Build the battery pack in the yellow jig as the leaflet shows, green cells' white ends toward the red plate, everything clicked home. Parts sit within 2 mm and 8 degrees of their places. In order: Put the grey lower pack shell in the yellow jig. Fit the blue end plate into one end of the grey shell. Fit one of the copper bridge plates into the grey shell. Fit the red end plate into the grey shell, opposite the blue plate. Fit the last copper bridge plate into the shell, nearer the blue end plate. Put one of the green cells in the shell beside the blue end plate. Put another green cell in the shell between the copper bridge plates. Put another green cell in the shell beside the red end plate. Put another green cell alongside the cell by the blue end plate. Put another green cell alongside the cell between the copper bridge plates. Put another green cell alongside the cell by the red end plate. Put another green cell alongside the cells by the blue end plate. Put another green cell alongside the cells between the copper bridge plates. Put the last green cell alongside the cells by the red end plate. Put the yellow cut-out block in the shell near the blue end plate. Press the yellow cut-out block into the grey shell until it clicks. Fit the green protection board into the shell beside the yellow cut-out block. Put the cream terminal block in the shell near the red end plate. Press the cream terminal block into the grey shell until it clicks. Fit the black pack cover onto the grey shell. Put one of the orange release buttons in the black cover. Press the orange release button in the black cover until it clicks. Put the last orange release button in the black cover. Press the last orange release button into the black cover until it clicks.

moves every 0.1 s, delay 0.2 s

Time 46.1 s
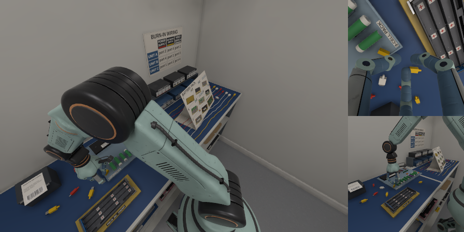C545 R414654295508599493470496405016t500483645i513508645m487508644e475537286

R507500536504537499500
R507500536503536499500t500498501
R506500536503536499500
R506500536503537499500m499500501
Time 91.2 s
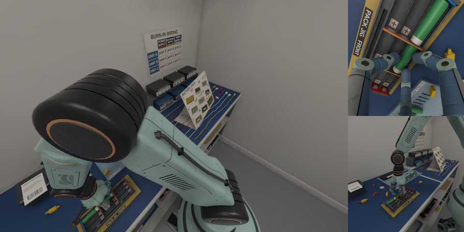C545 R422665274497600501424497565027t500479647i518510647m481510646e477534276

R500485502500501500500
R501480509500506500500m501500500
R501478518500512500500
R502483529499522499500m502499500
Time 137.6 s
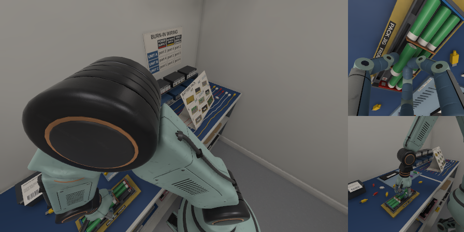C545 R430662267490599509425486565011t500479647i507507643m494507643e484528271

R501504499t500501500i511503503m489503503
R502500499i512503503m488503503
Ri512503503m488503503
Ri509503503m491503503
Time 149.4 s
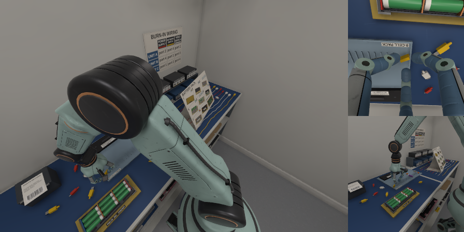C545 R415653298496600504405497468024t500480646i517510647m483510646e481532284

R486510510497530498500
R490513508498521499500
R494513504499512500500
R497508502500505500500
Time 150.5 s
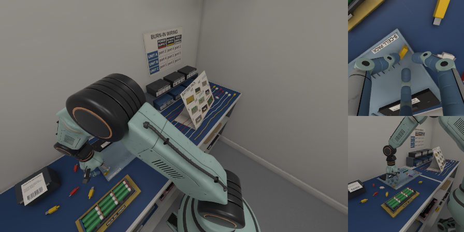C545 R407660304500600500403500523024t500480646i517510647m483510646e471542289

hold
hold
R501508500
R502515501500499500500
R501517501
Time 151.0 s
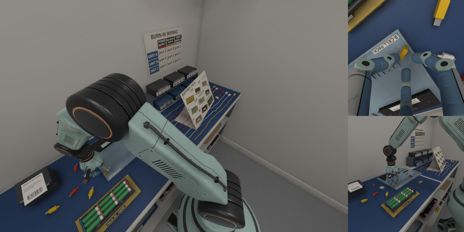C545 R408660304500600500403500523024t500480646i517510647m483510646e471541289

R500515500500499500500
R500509500
hold
hold
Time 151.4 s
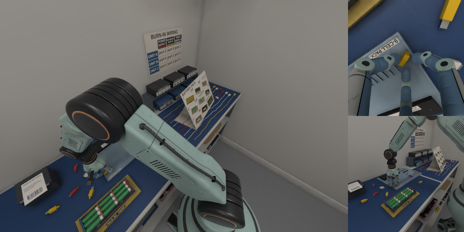C545 R408667304500600500402500521024t500480646i517510647m483510646e469544290

R500500500t500505500i495498500m504498500
hold
R500501500t500505500i495497500m504497500
Rt500505500i495497500m504497500
Rt500499500i495497500m504497500
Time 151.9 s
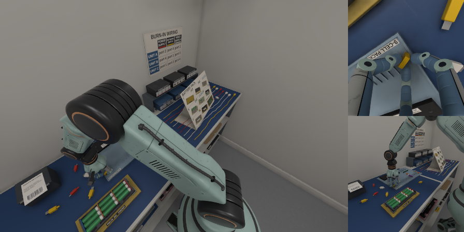C545 R408668304500600500402500521017t500484647i514509647m485509647e468545290

Rt500503499i496497498m503498498
Rt500508496i491494494m509495495
Rt500514493i487492491m513492491
Rt500514493i488491492m512491492
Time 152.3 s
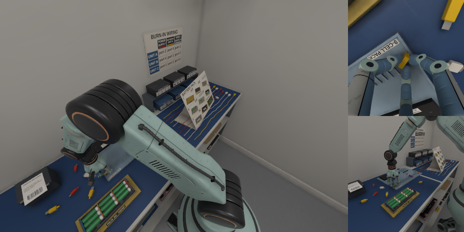C545 R408668304500600500402500521012t500484647i510507647m488507647e468545290

Ri488491492m511491493
hold
hold
hold
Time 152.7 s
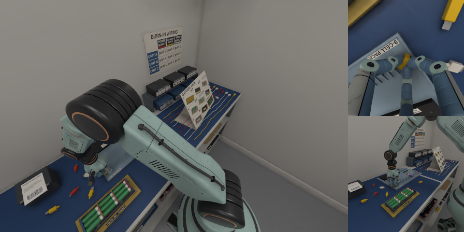C545 R408668304500600500402500521005t500486646i506506645m493506644e468545290

hold
R500493500
R500486500
R500480498
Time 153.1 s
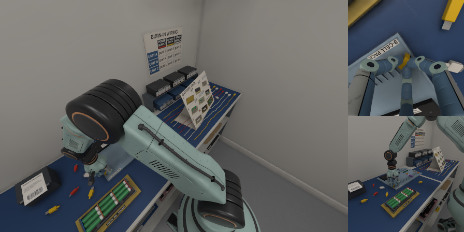C545 R408667304500600500402500521005t500486646i506506645m493506644e469544290

R501477494500501500500
R504477480501505499500
R507482464503509498500
R509488450504513498500i490490493
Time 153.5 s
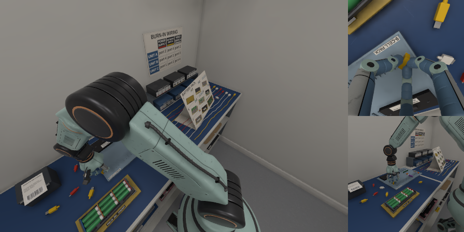C545 R408658302500600500403500523005t500486646i506506645m493506644e472541288

R510493441505515498500
R512497439505516499500
R512500438505516499500
R512502439504516499500i489491492
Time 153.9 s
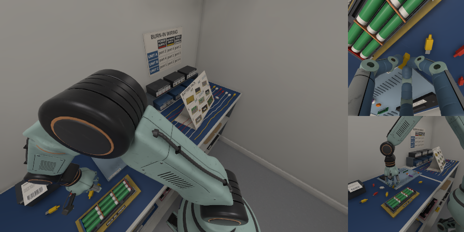C545 R414654276503600508411499545005t500486646i506506645m493506644e476534274

R511506442504516499500
R509510453503512499500
R507513467502507499500
R504515484
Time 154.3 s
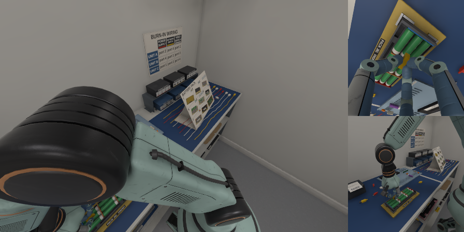C545 R418655254506599514421496562005t500486646i506506645m493506644e476534265

R501514496
R500508500
R500503500
hold
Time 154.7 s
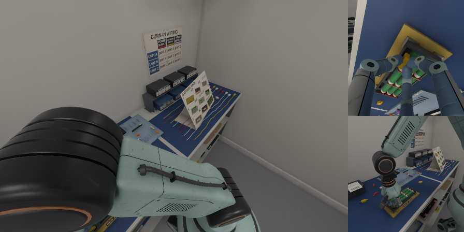C545 R420661248508599515424496565005t500486646i506506645m493506644e472537259

hold
R500503500500500501500
R501505500
R501505500
R500504499
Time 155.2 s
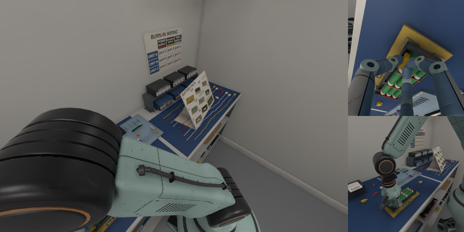C545 R420662248507599515424496565005t500486646i506506645m493506644e472538259

R499503499
R498502498499501501500
R499501500495501504500
R502501502493500507500
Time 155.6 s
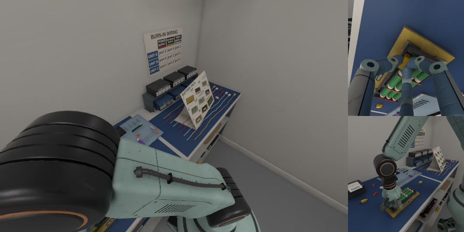C545 R420664247507599515424496565005t500486646i506506645m493506644e471539259

R502501502495500505500
R500500501498500502500
R499500500
hold
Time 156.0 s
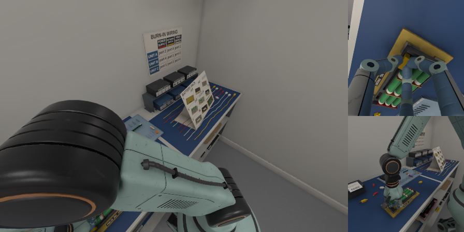C545 R420664247500600507425495566005t500486646i506506645m494506644e473536261

hold
Rt500510495i492493494m508494494
Rt500503498i497498498m503498498
Rt500499500i501501500m499500500
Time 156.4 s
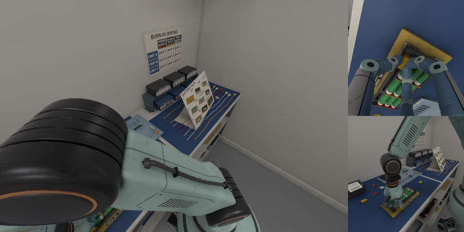C545 R420664248500600507425495565005t500486646i506506645m493506644e473536261

Rt500497500i503502500m497502500
Rt500497500i504502500m497502500
hold
hold
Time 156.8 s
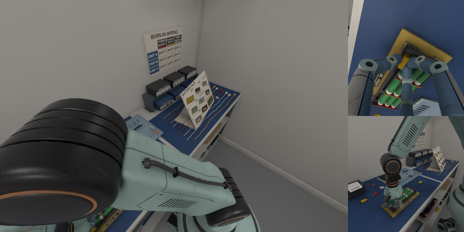C545 R420664248500600507425495565008t500484647i507507644m492507644e473536261

Ri502502501m498501501
R500499500t500501500
R500494500i502502502
R500488501500500501500i501501501
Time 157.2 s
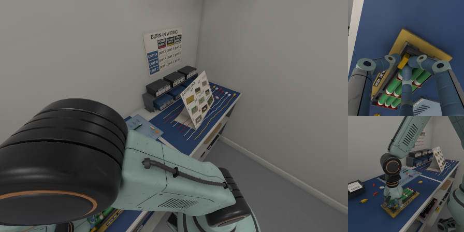C545 R420664248500600507425495565012t500482647i509507644m490508644e473536261

R496490506504500508500t500499500i504501501m497500501
R493496509507499515500i504500501m496500501
R495502505505499511500i504500501
R498507501m497501501
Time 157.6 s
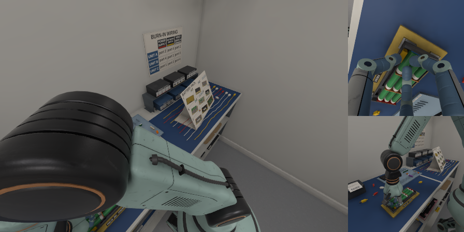C545 R419661249494599509425490565015t500483647i511509646m488509645e477534262

R499512500i502500500
R500513500
R500511501i501500500
R499507501t500493504
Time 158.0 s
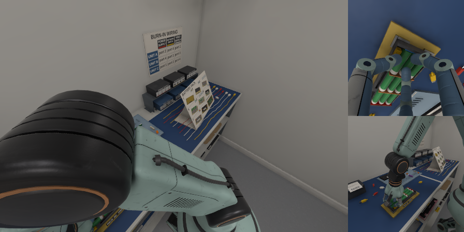C545 R417663250485598513426480564017t500486644i515509646m485509646e476534261

R499501501t500490506
R500494501t500488506
R500490500t500487506
R500489500t500490504
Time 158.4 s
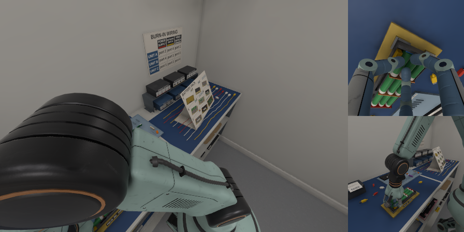C545 R417663250485598513426480564016t500488644i515509646m484509646e476534261

R500492500t500497501
Rt500504498
Rt500505497
Rt500504498
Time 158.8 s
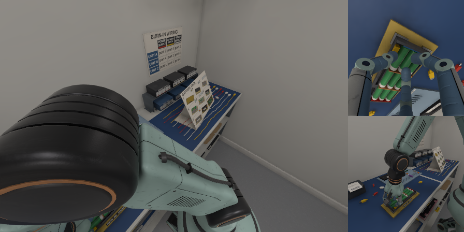C545 R417659251485598514426479564024t500476649i516509646m484509646e479532262

hold
R500500499
hold
R500504499
R500509500
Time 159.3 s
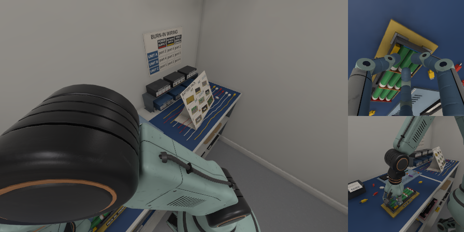C545 R417659250485598514426480564021t500481647i516509646m484509646e479532262

R500511500
R500510500
R500512500
R499515501t500497502
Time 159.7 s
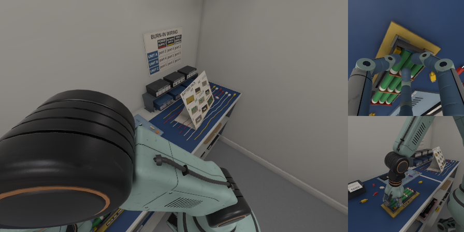C545 R417662250485598514426480564020t500483646i516509646m484509646e477533261

R498513502t500494504
Rt500491506
R497503502t500489507i502500501
R498495502t500487508
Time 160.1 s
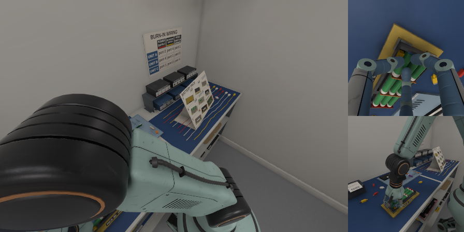C545 R417664250485598513426480564015t500489642i514509646m485510646e475534261

R498490502t500486507
R500489500t500488504
R500492499t500497500
Rt500505498
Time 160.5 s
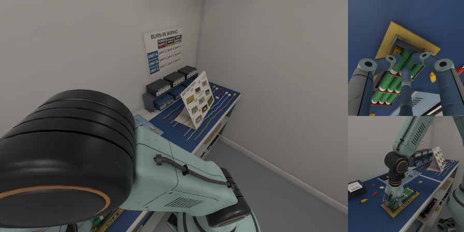C545 R418661250485598514426480564022t500479649i516509647m484510646e478533261

Rt500507497
hold
R501500502
R501497508
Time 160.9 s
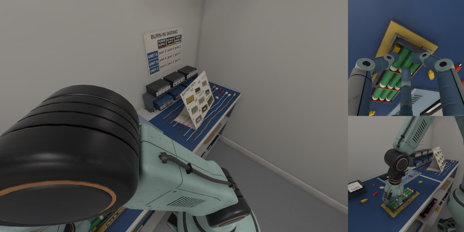C545 R417659250485598514426480564022t500479648i516509647m484510646e479532261

R502495517
R504495534
R505495550500500499500
R506496560499500498500
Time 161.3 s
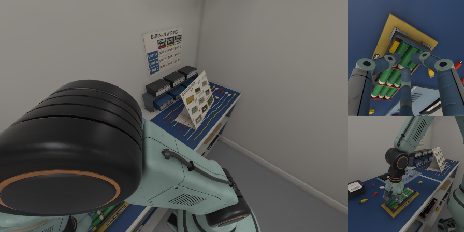C545 R418658254485598514426480564021t500481647i516509647m484510646e480531264

R507497565498500497500
R508498566498500497500
R507498566499500498500
R507499567499499498500
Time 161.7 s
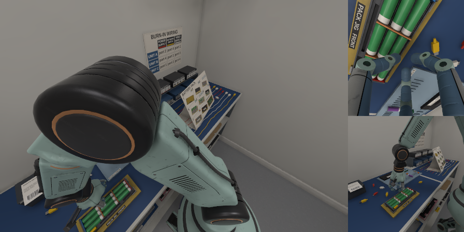C545 R420657278487599511425483564021t500481647i516509647m484510646e484529275

R507500566499499497500
R508500566499500497500
R508500567499500497500
R508501567499500497500
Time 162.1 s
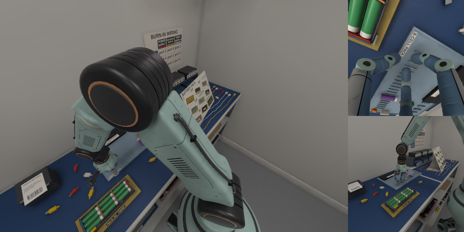C545 R423656307491599508424488564021t500481647i516509647m484510646e485530287

R507501566499500497500
R507501565499499498500
R508502565499499498500
R508502565499500497500
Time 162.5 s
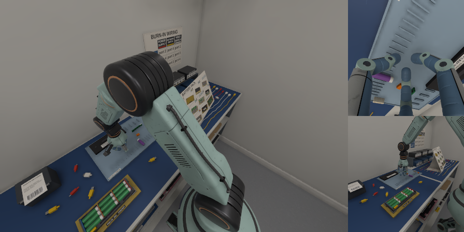C545 R426656336495600505424493564021t500481647i516509647m484510646e484536301

R507503565499500497500
R507505562499500498500
R507507554499500499500
R505508538
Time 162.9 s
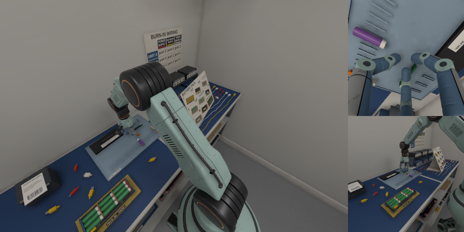C545 R429657365499600501423498564021t500481647i516509647m484510646e483546316

R502507522
R500504509
hold
hold
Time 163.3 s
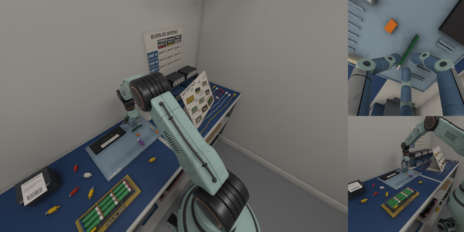C545 R431660383500600500423500564021t500481647i516509647m484510646e482557326

R500500500
R500501500
R499507500500500499500
R497513499
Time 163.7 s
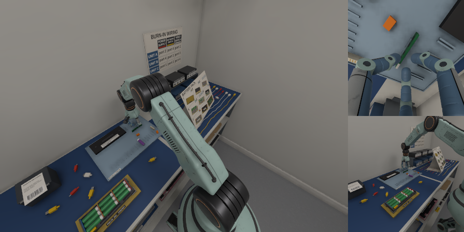C545 R431661384500600500423499564021t500481647i516509647m484510646e482557326

R498516499
R499515499
R500509499
R500503500
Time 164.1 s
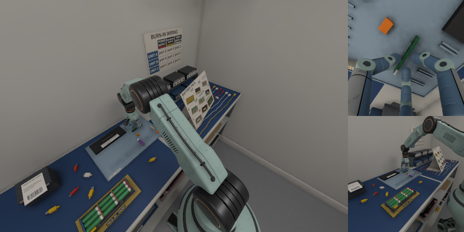C545 R431667383501600500423500564021t500481647i516509647m484510646e480561327

hold
Rt500505500i496498500m504497500
hold
Rt500505500i495497500m504497500
Rt500505500i495497500m504498500
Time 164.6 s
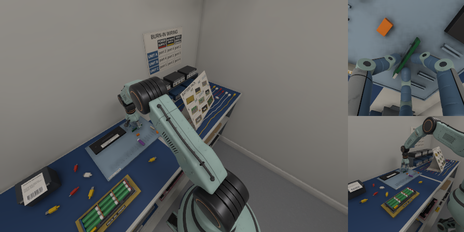C545 R431668383500600500423500564019t500482647i515509647m485509647e480561327

Rt500505500i495497500m504498500
R500501500t500500499i495497500m505497500
Rt500499499i494496499m500500499
Rt500502499i496497499m501499499
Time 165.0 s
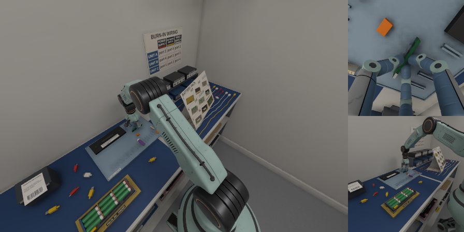C545 R431667383500600500423500564008t500488647i510506647m489507647e480561327

R500500500t500508497i494496495m506496496
Rt500512495i489493492m512493493
Rt500514493i486490489m515491490
Ri487490491m513491492
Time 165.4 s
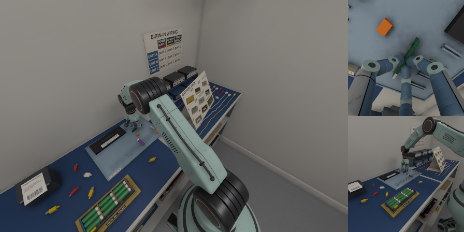C545 R431668383500600500423500564004t500488647i506505647m491506646e480561327

hold
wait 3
R500493500
R500485500
R500479497
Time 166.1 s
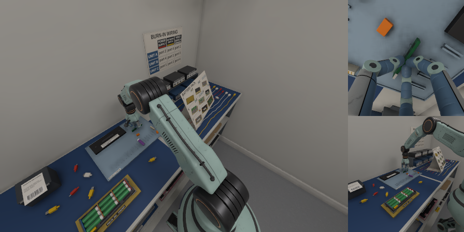C545 R431668383500600500423500564001t500489646i506505646m494505645e480561327

R500478491
R500481475
R500484458501500501500
R500488444
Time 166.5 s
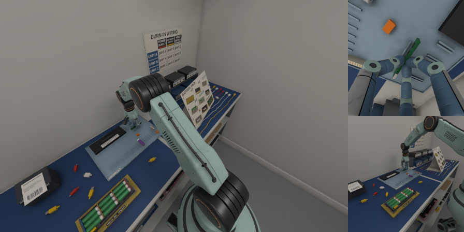C545 R431660381500600500423500564001t500489646i506505646m494505645e481556325

R500492437501500502500
R499495435501500502500
R500496434501501502500
R500498435501501502500
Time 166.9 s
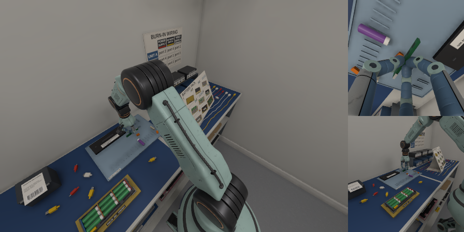C545 R431655359498600503423497564001t500489646i506505646m494505645e485541311

R500499434501500502500
R500499434500500502500
R500499434500501502500
R500500434501501503500
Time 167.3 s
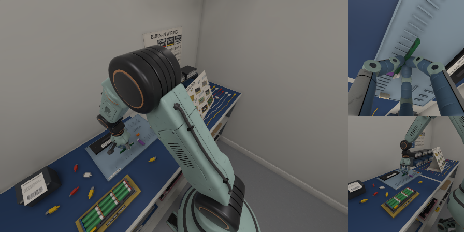C545 R431654330495600506424492564001t500489646i506505646m494505645e489531296

R500501434
R500502434500500502500
R499503434500500502500
R499504434500500503500
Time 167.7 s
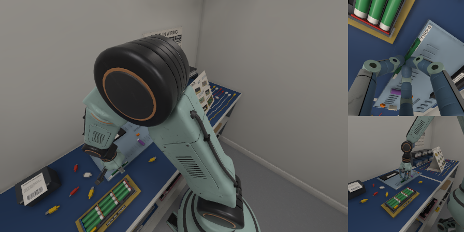C545 R432654301491599508425488565001t500489646i506505646m494505645e492525284

R500506437500501502500
R500508447500501501500
R500511459
R500514477
